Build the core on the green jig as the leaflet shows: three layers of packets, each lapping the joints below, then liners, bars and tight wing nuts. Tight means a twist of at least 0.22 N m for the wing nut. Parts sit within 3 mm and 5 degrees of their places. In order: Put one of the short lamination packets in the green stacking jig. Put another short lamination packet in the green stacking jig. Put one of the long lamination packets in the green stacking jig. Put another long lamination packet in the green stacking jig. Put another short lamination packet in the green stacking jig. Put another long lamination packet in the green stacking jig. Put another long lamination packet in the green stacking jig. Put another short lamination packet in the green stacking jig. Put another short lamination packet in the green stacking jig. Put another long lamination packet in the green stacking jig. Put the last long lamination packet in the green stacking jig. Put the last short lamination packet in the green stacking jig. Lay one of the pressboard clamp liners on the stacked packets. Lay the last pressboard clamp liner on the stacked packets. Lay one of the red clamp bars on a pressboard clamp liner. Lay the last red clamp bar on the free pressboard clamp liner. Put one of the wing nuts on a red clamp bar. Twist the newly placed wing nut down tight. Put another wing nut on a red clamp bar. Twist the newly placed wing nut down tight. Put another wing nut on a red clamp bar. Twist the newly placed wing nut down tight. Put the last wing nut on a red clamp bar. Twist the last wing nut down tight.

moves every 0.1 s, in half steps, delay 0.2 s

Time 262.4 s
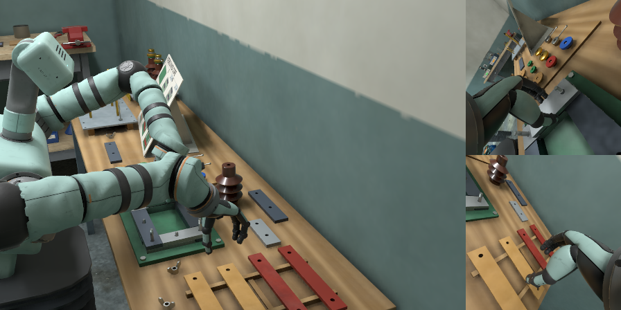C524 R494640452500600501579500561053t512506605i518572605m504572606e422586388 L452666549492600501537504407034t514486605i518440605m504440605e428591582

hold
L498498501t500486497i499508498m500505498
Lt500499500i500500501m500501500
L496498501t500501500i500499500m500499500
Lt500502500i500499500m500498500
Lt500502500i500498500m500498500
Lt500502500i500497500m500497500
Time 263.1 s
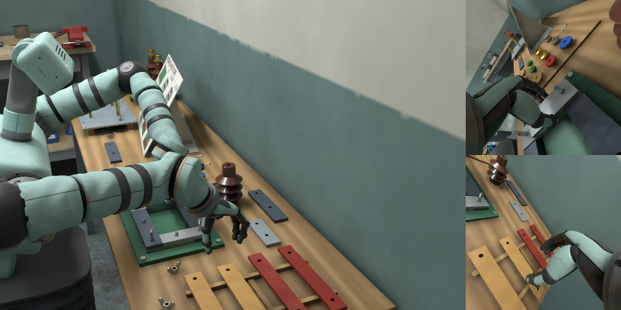C524 R494640452500600501579500561053t512506605i518572605m504572606e422586388 L451667549492600501537504407038t514489605i518438605m504438605e429592582

Lt500504500i500493500m500494500
Lt499502500
Lt499501500
Lt499499500
L498486501500502500500t500502500i499496500m500496500
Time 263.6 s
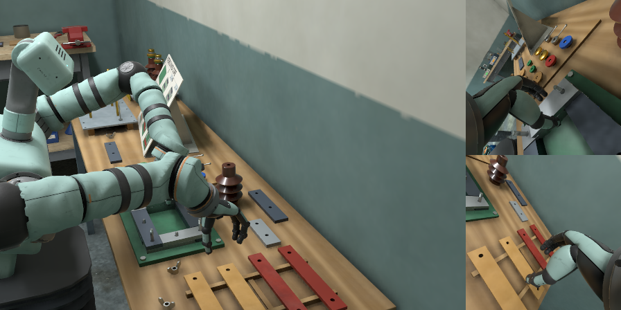C524 R494640452500600501579500561053t512506605i518572605m504572606e422586388 L451667549492600501537504407047t513492605i518432606m504432605e429592582

L498464501500506500500
L503442501498516501500
L507426502498528501500e475446495
L515420501499534503500e473444490
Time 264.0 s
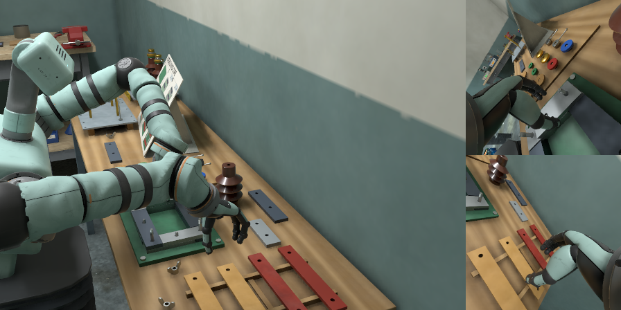C524 R494640452500600501579500561053t512506605i518572605m504572606e422586388 L452662550492600501533504406052t513493605i518428606m504429605e428589581

Re510510497 L528422501499536503500
L543428503501536502500
L556438503501536502500
L564450504499536503500
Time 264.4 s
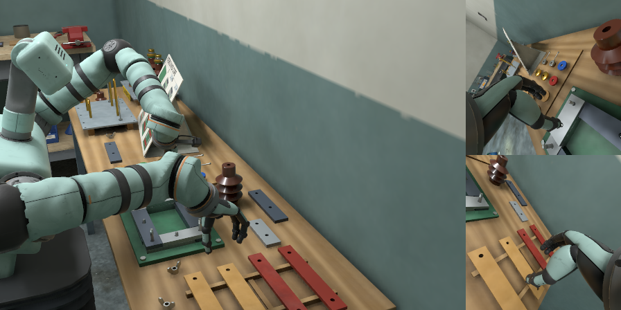C524 R494640452500600501579500561053t512506605i518572605m504572606e422587387 L457645550491600502508503400053t513493605i517428605m504428605e421576580

L571462504498536501500
L577474504500538500500
L579482504500538500500
L579490504500536500500
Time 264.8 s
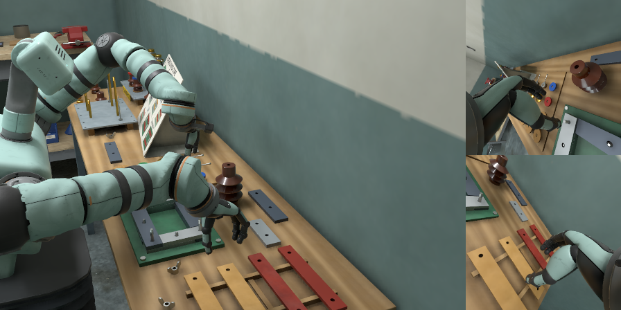C524 R494640452500600501579500561053t512506605i518572605m504572606e422587387 L472636551489599504480502402053t513493605i517428605m504428605e419571575

L582496505500536500500
L582504505500538500500
L579510504500538500500
L579516504500536500500
